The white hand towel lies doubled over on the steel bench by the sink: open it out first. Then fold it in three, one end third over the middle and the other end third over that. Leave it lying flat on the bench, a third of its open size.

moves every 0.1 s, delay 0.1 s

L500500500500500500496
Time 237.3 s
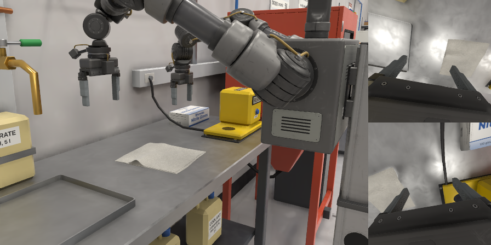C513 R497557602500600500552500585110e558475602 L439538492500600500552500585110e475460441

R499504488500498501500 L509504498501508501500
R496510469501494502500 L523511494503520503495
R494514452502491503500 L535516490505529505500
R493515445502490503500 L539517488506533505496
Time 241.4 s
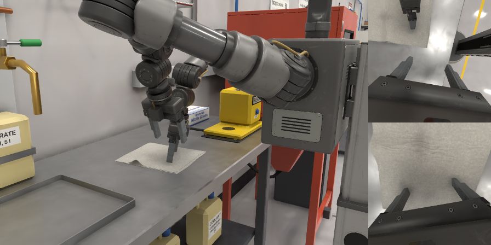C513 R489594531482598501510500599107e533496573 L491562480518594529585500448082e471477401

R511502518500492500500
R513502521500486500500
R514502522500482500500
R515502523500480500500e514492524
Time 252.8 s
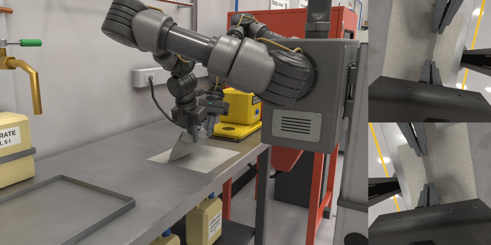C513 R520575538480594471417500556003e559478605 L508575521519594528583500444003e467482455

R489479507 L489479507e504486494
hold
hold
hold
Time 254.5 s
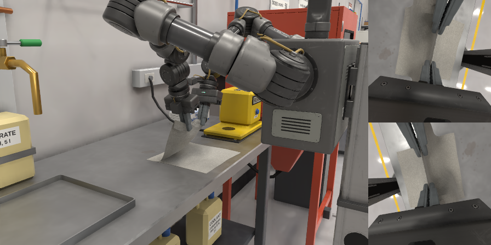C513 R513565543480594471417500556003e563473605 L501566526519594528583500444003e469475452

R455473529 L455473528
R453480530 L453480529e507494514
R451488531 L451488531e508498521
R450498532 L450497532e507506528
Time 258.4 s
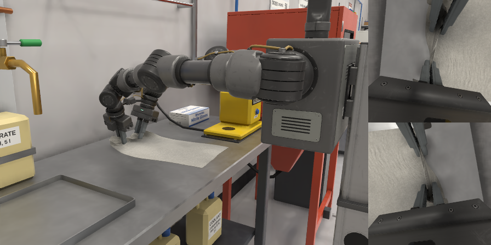C513 R450592581471593478418488556015e534512578 L438592564509593535582513444003e482514493

L501499500
hold
hold
hold
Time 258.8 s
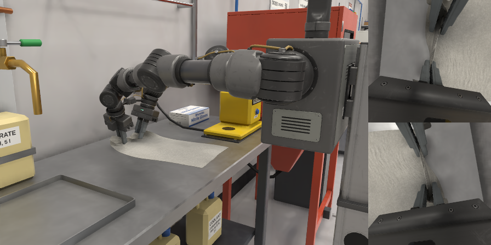C513 R450591582471593478418487556015e534512578 L439591564509593535582513444003e481514493

R498500501500500500515
R496498503500500500519
R497493504
R501486505
R506478506
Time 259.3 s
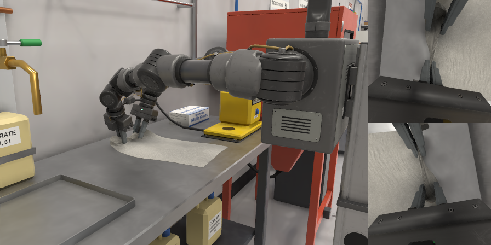C513 R449591582471593478418488556030e533513576 L439591564509593535582513444003e481514493

R511471507500500500505
R517468503499500498500
R522470498497500496511
R527477490495500493500
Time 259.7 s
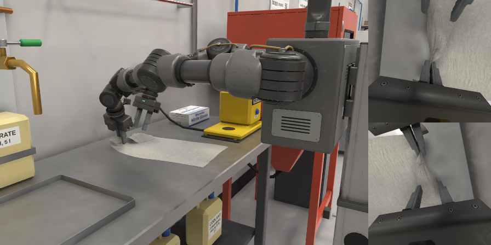C513 R453581585471593478418488556039e536503583 L439591564509593535582513444003e481514493

R529484487494500491500
R521492489
hold
R502500499499500499500
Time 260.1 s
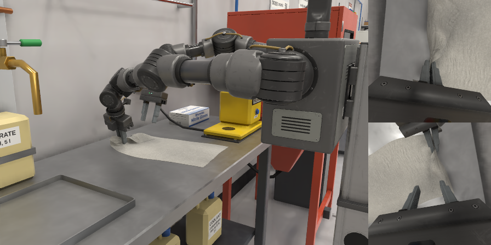C513 R463574581480594472417499556050e541495589 L439591564509593535582513444003e481514493

hold
hold
hold
R511507483500497500518e507494509
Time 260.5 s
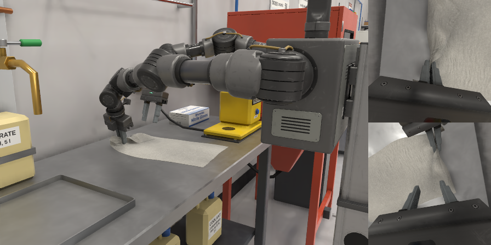C513 R463574581481594472417500556050e541495589 L439592564509593535582513444003e481514493

R521513467500494500536
R529517455500492500500
R529516455500493500540
R529518456500493500535
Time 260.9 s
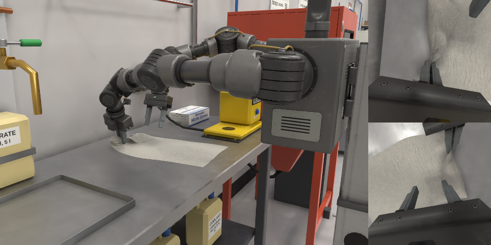C513 R469578571482594471414500551067e544493593 L439591564509593535582513444003e481514493

R529520459500493500500
R528524467499494500500e503507506
R526528476499496499500e502512506
R517527487
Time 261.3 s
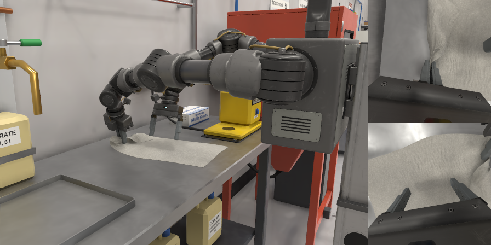C513 R481586555485594470410499543102e546495597 L439592564509593535582513444003e481514493

R509521493 L501499500
R509512492500502500500 L502496498499498499500
R515505487500505500500 L504492495499497498500
R520502483500506500500 L505491494498497498500
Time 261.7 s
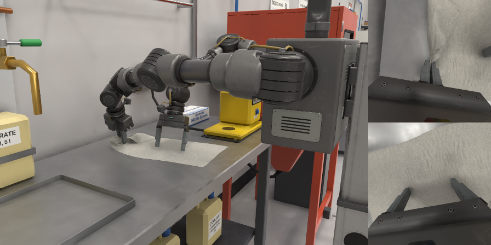C513 R486594551485594469410500543101e546500599 L439591564509593535583512445003e481513493

R521502482500506500500 L506495493498498498500
R521502482500506500500 L505501494498499497500
R520500484500506500490e503498503 L504505493498499496500
R511490491e503489501
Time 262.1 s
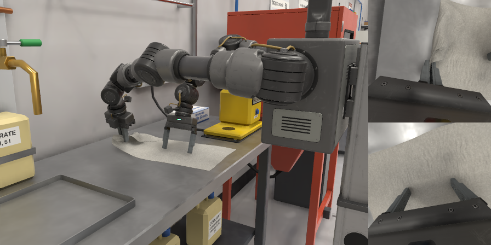C513 R494594545483594470413500550101e548500601 L441589562511594533585509447003e479509491

R501478501500501500490
R490474518500500500483
R486480531500500499466
R483488541 L501500500
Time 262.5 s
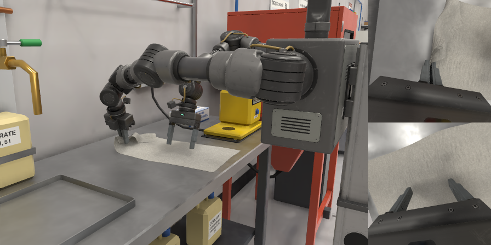C513 R495588545482594471415500552091e550495602 L442590561513594532585506448003e479510491

R482492544500500500461
R481494545
R482493541
R489495527
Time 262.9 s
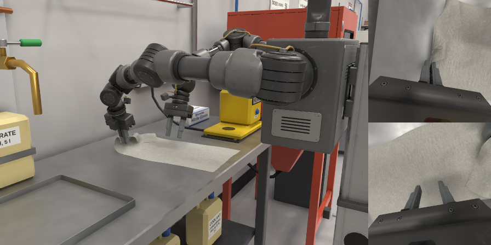C513 R488584561482594470415500552040e553494605 L442590561513594532585506448003e479510490

hold
hold
R500500499
hold
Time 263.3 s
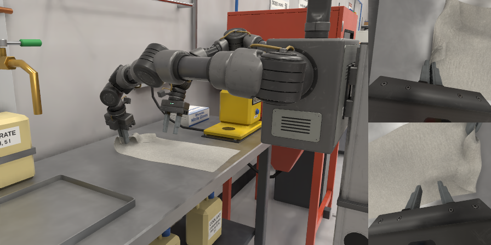C513 R485583568482594471415500553040e554493606 L442590561513594532585506448003e479510490

hold
L499500500500500501517
L496500502502500504500
L493499504504500506528
L492497506504500505500
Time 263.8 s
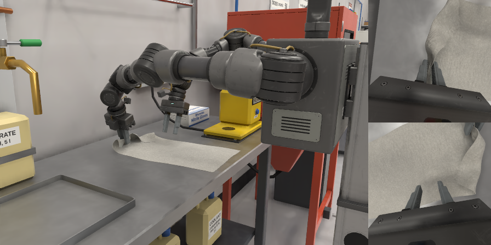C513 R485583568482594471415500553040e554493606 L441590561511594533585508448020e479509490

L492495505502500502497
L497491502
R498501501500501500488 L504488498500500500489
R487505503500507500500e493502493 L511492493498500497500
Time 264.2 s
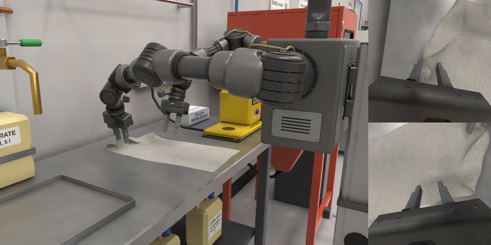C513 R485583568482594471415500553040e554494606 L438589563508593536585513448030e479509490

R475510504500514500476 L514500488496500494493
R467513506500519500500 L516506486495500492500
R467513507500518500500 L514507487495500492500
R478509505500512500500 L510505491496500494500
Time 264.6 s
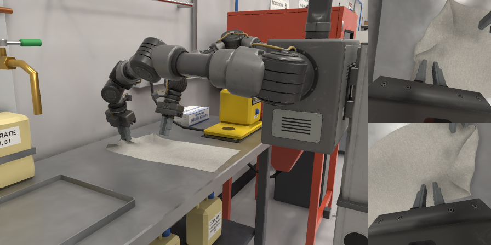C513 R477586569478594474424500565016e550497602 L443587559513594532585506448015e477506487

hold
hold
hold
hold
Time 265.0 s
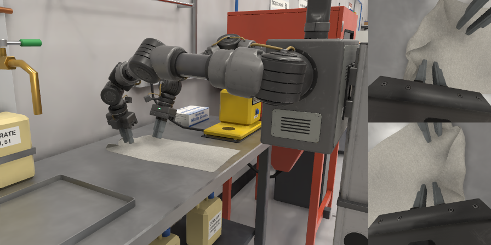C513 R472588570475594476431501572016e547500599 L446589557518594529585500448015e477506487

R493503494500505500500 L495498490500495500500
R487505488500510500500 L490495480500490500500
R485508483501512500500 L486492473500487500500
R486509484501511501500 L488493475500489500500
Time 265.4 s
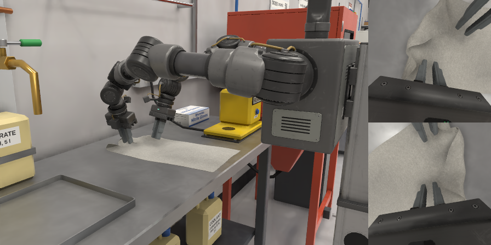C513 R470589569474594477436501576016e545501597 L444588554516594530588500453015e474504483

R492513490 L493495484500492500500
R497513498500503500514 L498498494
R498510504
R496504506500500500528
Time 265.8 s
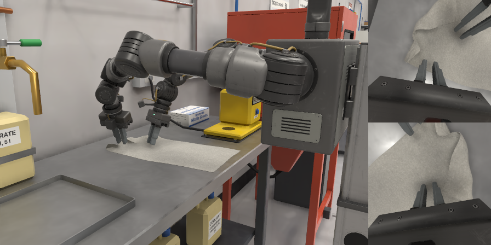C513 R466593564471594481443499582016e542505593 L441586547513594532593500463015e469501474

R495502507
R495502507500500500527
R496502507
R496502507500500500515
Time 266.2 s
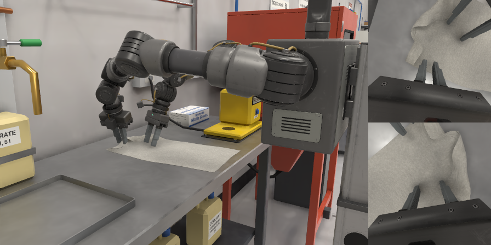C513 R464594567471594481444500583057e541506593 L441586547513594532593500463015e469502474

R495502508
R495502508500499500515
R495502508
R495502508500500500515
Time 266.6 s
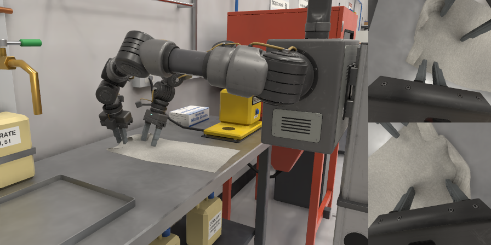C513 R462594569471594481444500583085e541507591 L441586547513594532593500463015e469502474

R495502508
R496501507501500500508
R497500506503500502500
R497498505505500503500
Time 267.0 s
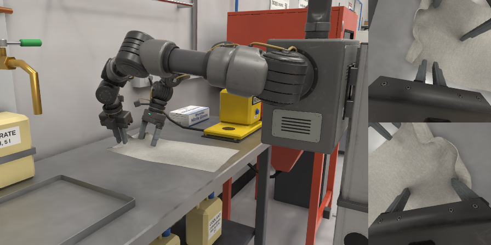C513 R460594572471594481444500583106e540508590 L441586547513594532593500463015e469502474

R495496509506500504497
R492493513506500504500
R488491517506500504490
R486490520507500504500
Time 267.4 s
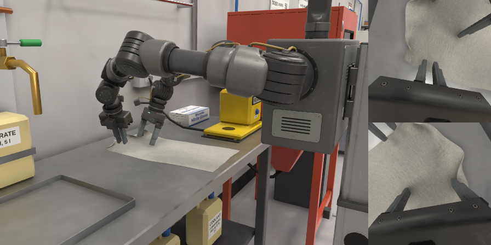C513 R458592575467594487444492582104e540506591 L441586547513594532593500463015e469502474

R485490522507500504510e497493494
R486488522507500504500
R487486521506500504500
R490485516505499503494
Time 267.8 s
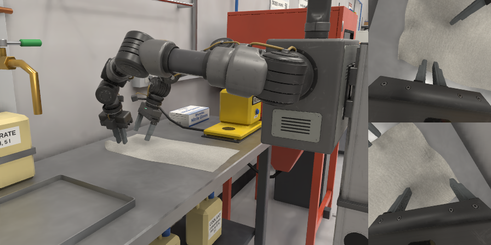C513 R453588583462592495445482581103e539504588 L441586547513594532593500463015e469501474

R498480507502498502500
R507478497500497499478
R516482493496494497500
R521490492493490494488
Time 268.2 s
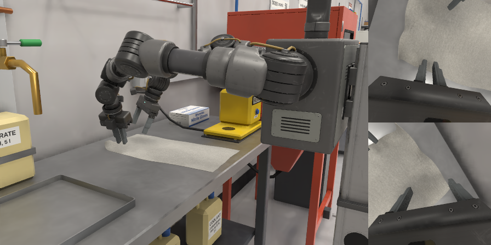C513 R451581587460592497443478579085e540500589 L441586547513594532593500463015e469502474

R524497496492488493500
R523499496492487492487
R523500497492487493500
R521499496492488493500
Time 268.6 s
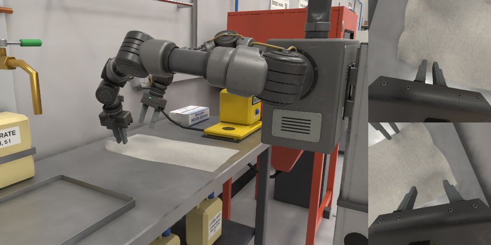C513 R460579585469594484431490572060e543497593 L441586547513594532593500463015e469502474

R514500497494492495500
R506500498
hold
hold
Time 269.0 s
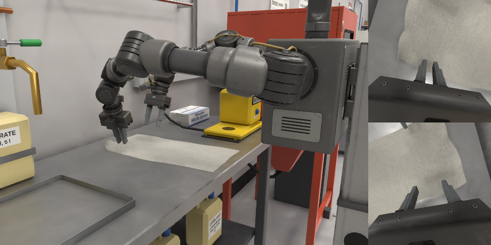C513 R465579584478594473423500564060e544497594 L441586547513594532593500463015e469502474

hold
L497508506501494501500
L494517511501489502500
L494523512501489503500
